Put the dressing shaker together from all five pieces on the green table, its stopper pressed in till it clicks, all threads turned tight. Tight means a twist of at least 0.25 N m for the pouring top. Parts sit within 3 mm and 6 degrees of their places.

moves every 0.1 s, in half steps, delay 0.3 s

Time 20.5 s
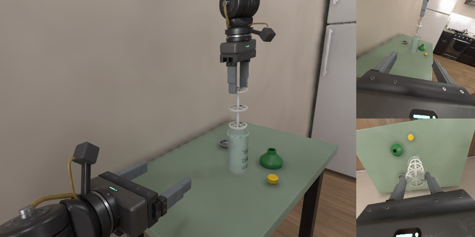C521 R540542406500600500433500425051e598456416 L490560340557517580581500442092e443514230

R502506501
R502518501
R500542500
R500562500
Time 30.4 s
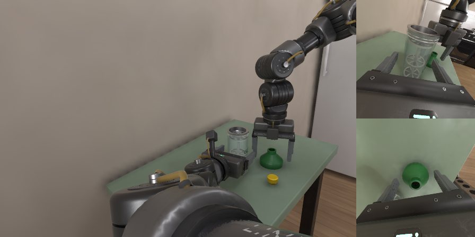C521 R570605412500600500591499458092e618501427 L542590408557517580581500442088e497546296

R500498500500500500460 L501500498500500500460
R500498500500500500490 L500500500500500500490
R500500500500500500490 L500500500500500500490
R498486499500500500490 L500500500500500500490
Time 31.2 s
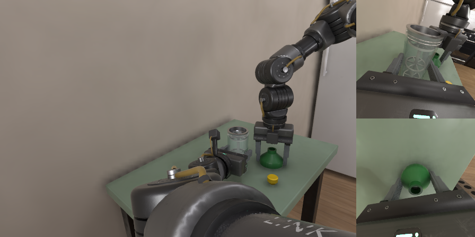C521 R569603412500600500591500459070e618501427 L542590409557517580582500442061e499547297

R474360494498480499500e497428495
R455366492498460499500e471412492
R432376486500436497500e439402490
R407412482501420498500e404408485
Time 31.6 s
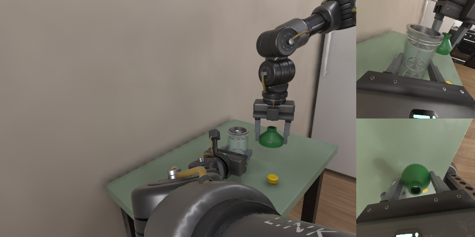C521 R566580412499600500593501464070e621490426 L542590409557517580582500442061e499547297

R388464477501416498500e382440485
R399512478500434500500
R428536484500458500500
R465536492499480502500
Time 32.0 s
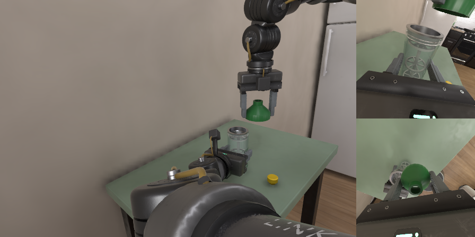C521 R550562408500600500599500511070e605473424 L542590409557517580582500442061e499547297

R488520498
hold
R500500500
hold
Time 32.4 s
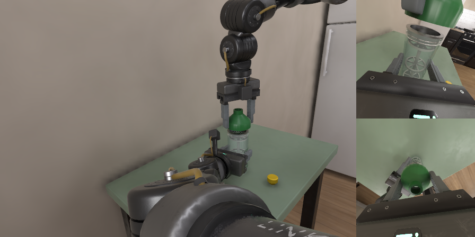C521 R540568406500600500595500531070e594475423 L542590409557517580582500442061e498547297

hold
R500506500
R500512500
R500518500
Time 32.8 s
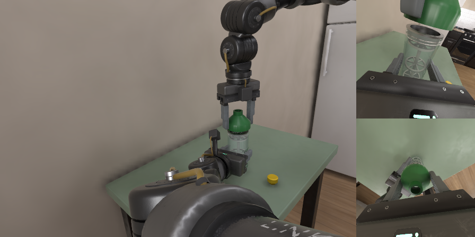C521 R540568406500600500595500531070e594475423 L542590409557517580582500442061e498547297

R500520500
R500520500
R500516500
hold
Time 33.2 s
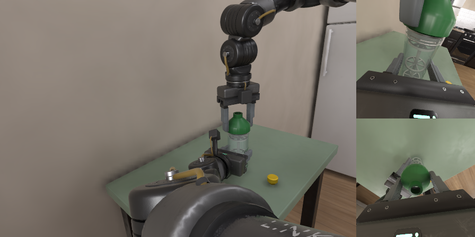C521 R540571406500600500595500531070e593477423 L542590409557517580582500442061e498547297

hold
hold
R498504499500546500500
R498506499500594500500e499506502
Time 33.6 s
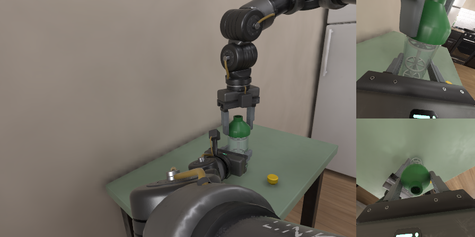C521 R540573406500600500595500531070e593478424 L542590409557517580582500442061e498547297

R500506500500620500500
R500506500500622500500
R500506500500622500500
R498504499500622500500e499508502
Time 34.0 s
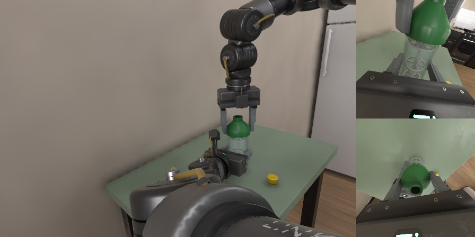C521 R540573406500600500598500482070e593479424 L542590409557517580582500442061e498547297

R498504499500624500500
R498504499500624500500
R499504502500624500500e503510502
R499504502499624502500
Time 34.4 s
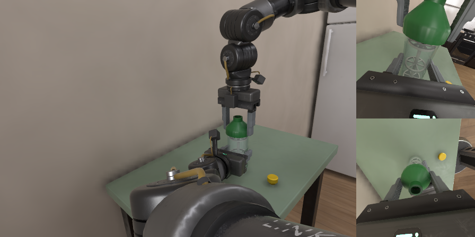C521 R540573406500600500553500415070e593481424 L542590409557517580582500442061e499547297

R500504500502622501500
R498504499502624501500e499510502
R497504500500626500500e502498501
R497504500500622500500e498486499
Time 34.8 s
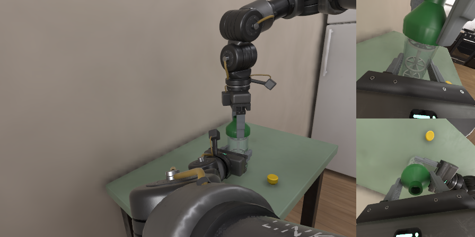C521 R540573406500600500473500404070e594483425 L542590409557517580582500442061e498547297

R499504502500622500500
R499502502500624500500e500500500
R499502502500626500500
R500502500502622501500
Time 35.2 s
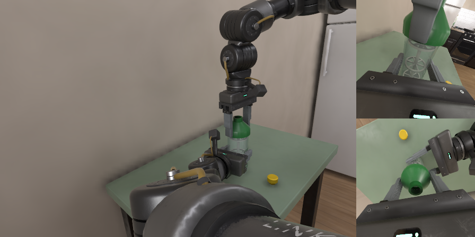C521 R540573406500600500410500456070e593482424 L542590409557517580582500442061e499547297

R500502500502624501500e502508501
R499502502500622500500e498494499
R499502502499624502500e495490496
R499502502500622500500
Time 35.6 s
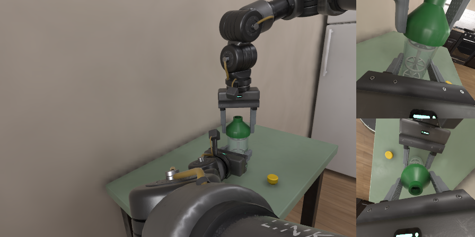C521 R540573406500600500407500537070e594483425 L542590409557517580582500442061e498547297

R500502500502622501500e502502501
R500502500502624501500
R500502500500622500500
R499502502500622500500e503508502
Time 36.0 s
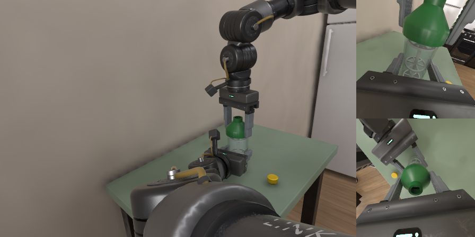C521 R540574406500600500467500594070e593482425 L542590409557517580582500442061e499547297

R500500500500620500500
R500500500502614501512
R500500500500578500500
R500500500500532500500
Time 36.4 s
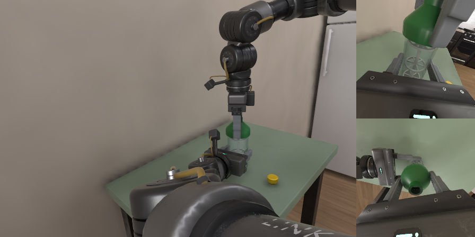C521 R540574406500600500547500588070e594484425 L542590409557517580582500442061e498547297

hold
R498500499500492500500
R500500500500452500500e497490498
R500500500500410500500
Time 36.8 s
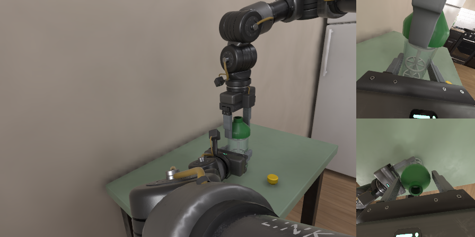C521 R540574406500600500574500567082e594485425 L542590409557517580582500442061e498547297

R500500500500384500500
R500500500500378500500
R500500500500378500500e497492498
R500500500500378500500
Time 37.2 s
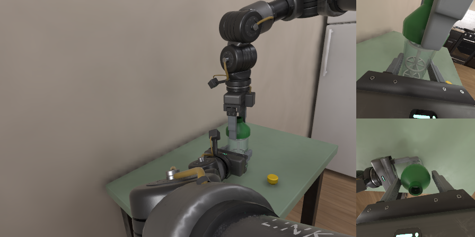C521 R540574406500600500533500594082e593483425 L542590409557517580582500442061e498547297

R498500499500380500500e497488498
R498498499500378500500
R500498500500378500500
R503500500500376500500e501488498
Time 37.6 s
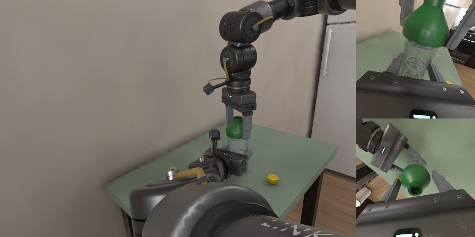C521 R540574406500600500452500588082e593482424 L542590409557517580582500442061e498547297

R500500500500380500500
R498500499500378500500
R498500499500378500500
R500500500500376500500e501488498
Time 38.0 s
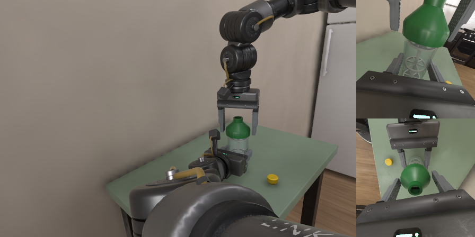C521 R540574406500600500403500522082e593480424 L542590409557517580582500442061e498547297

R500500500500378500500
R500500500500378500500
R500500500500378500500
R500500500500378500500e501486498
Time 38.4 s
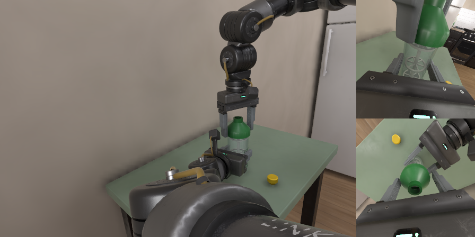C521 R540574406500600500418500443082e592478423 L542590409557517580582500442061e498547297

R500500500500376500500
R500498500500378500500e502504501
R500498500500380500500
R500500500500378500500
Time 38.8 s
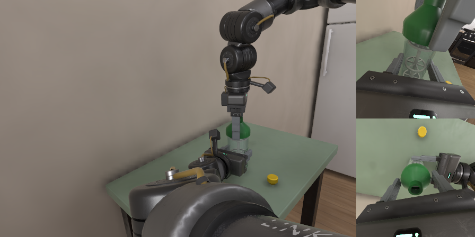C521 R540574406500600500488500401082e591477423 L542590409557517580582500442061e498547297

R500500500500378500500
R501500498500378500500
R500500500500378500500e500488497
R500500500500378500500
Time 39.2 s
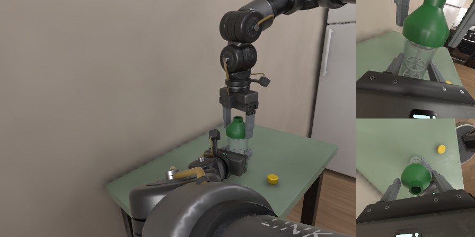C521 R540574406500600500565500424082e592478423 L542590409557517580582500442061e498547297

R498500499500378500500e503506502
R500500497500386500460
R500500500500424500460
R500498500500466500460
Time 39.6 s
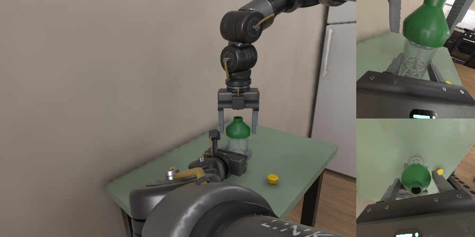C521 R540574406500600500600500498082e592477423 L542590409557517580582500442061e498547297

R500500500500494500460
R500500500500500500490
R500500500500502500490
R500500500500502500490
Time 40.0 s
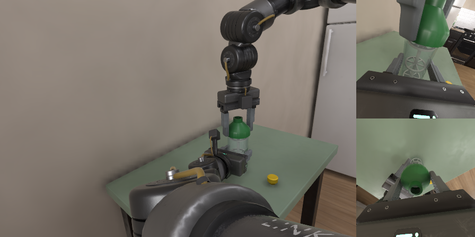C521 R540574406500600500595500532071e592477423 L542590409557517580582500442061e498547297

hold
hold
hold
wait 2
R500500500500546500500
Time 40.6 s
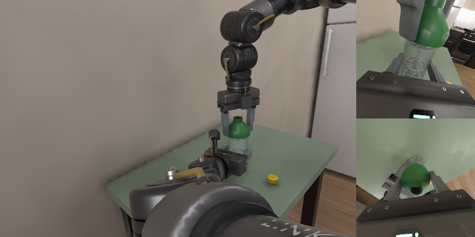C521 R540574406500600500595500531070e592478423 L542590409557517580582500442061e498547297

R498500499500592500500
R500500500500620500500
R500500500500620500500e503504502
R500500500500622500500
R500500500500624500500
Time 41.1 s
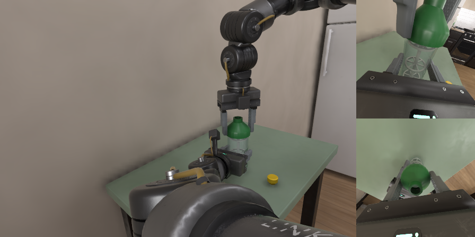C521 R540574406500600500600500492070e593479424 L542590409557517580582500442061e498547297

R500500500500622500500
R500500500500624500500e502506501
R500500500500622500500
R498500499500620500500
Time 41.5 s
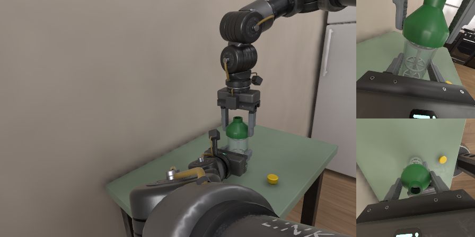C521 R540574406500600500561500421070e593481424 L542590409557517580582500442061e498547297

R498500499500622500500
R500500500500622500500e503506502
R500500500499622502500
R500500500500624500500
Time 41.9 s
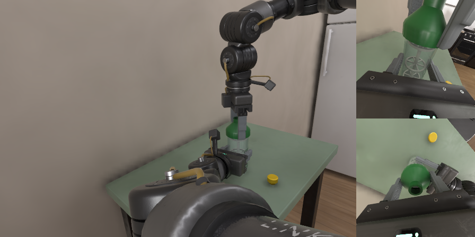C521 R540574406500600500482500402070e593483425 L542590409557517580582500442061e498547297

R498500499500620500500e502500501
R498500499500624500500e497486498
R498500499502622501500
R500500500502622501500e498500499
